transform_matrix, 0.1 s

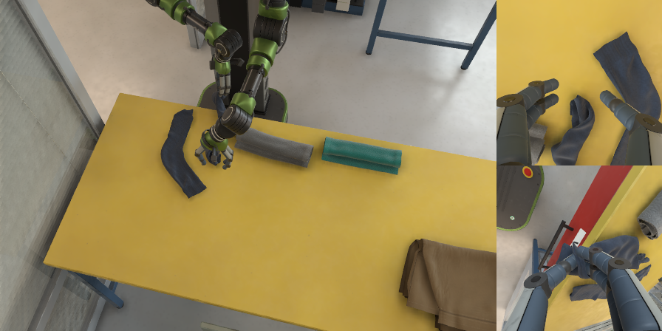R 273 36 853, 42 5 -90, 71 60 37, 0, tips 0 -7 146, 12 5 147, -12 5 148. L 590 97 877, 18 -4 -98, 17 -98 7, 57, tips 0 38 145, 12 -36 147, -12 -36 146. Base. Camera 1323 444 2328, -45 -14 -88, -24 97 -3
right matrix: -0.558 0.713 0.425 0.273 0.802 0.595 0.054 0.036 -0.215 0.370 -0.904 0.853; gripper: 0.000; thumb: 0.000 -0.007 0.146; index: 0.012 0.005 0.147; middle: -0.012 0.005 0.148
left matrix: 0.969 0.166 0.181 0.590 0.175 -0.984 -0.036 0.097 0.172 0.067 -0.983 0.877; gripper: 0.057; thumb: 0.000 0.038 0.145; index: 0.012 -0.036 0.147; middle: -0.012 -0.036 0.146
base: 0.000 0.000 0.000

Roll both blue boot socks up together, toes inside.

right matrix: -0.596 0.676 0.434 0.275 0.762 0.647 0.039 0.024 -0.255 0.354 -0.900 0.857; thumb: 0.000 0.012 0.137; index: 0.012 -0.010 0.140; middle: -0.012 -0.012 0.140
left matrix: 0.957 0.226 0.181 0.574 0.229 -0.973 0.002 0.089 0.176 0.040 -0.983 0.867; gripper: 0.060; thumb: 0.000 0.039 0.145; index: 0.012 -0.038 0.147; middle: -0.012 -0.038 0.146
